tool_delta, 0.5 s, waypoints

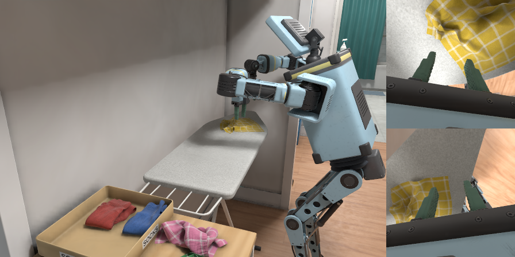R 356 466 1924, 1 100 -1, 93 0 37, 48. L 255 496 1647, 0 100 1, 67 0 74, 55. Base. Camera 1466, 0 33 95, 100 1 0

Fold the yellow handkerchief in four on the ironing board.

R486455539500500515505 L449553506500500571500 B500500500
